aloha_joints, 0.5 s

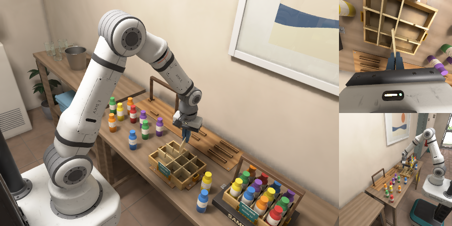R joints 7 24 117 0 36 -29, 526 -53 109, 4 0 -100, -37 93 -2, 3. Torso joints 512. Base. Camera -86 -542 793, 58 57 -58, 73 -69 6
[0.116, 0.420, 2.042, 0.007, 0.637, -0.504, 0.03, 0.512, 0.000, 0.000, 0.000]

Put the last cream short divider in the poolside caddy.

[0.059, 0.317, 2.253, 0.003, 0.525, -0.077, 0.00, 0.512, 0.000, 0.000, 0.000]
